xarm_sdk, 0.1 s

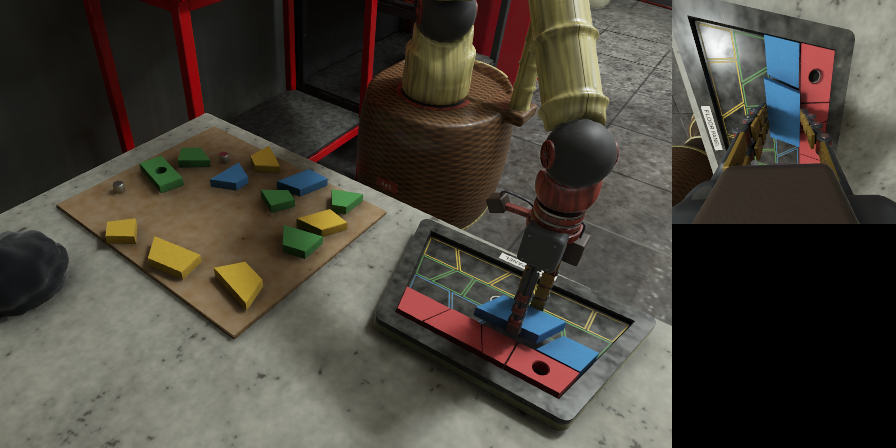R 512 471 76, 1 0 -100, 100 8 1, 50. Base. Camera 1138 609 709, -60 -49 -64, -65 76 2
arm.set_servo_cartesian([512.4, 471.1, 75.7, 179.6, 0.0, 94.5])
arm.set_gripper_position(325)
base.move(0.0, 0.0, 0.0)

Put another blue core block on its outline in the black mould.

arm.set_servo_cartesian([512.5, 471.9, 72.8, 179.6, 0.0, 94.5])
arm.set_gripper_position(286)
